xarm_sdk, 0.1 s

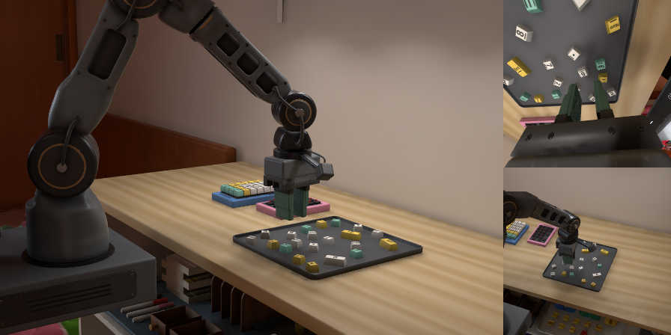R 430 -157 74, 1 0 -100, -99 -11 -1, 23. Base. Camera -307 -1103 407, 55 81 -21, 83 -56 2
arm.set_servo_cartesian([430.3, -157.2, 73.6, -179.6, 0.0, -83.5])
arm.set_gripper_position(212)
base.move(0.0, 0.0, 0.0)

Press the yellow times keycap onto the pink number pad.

arm.set_servo_cartesian([423.0, -183.8, 73.3, -179.6, 0.0, -107.6])
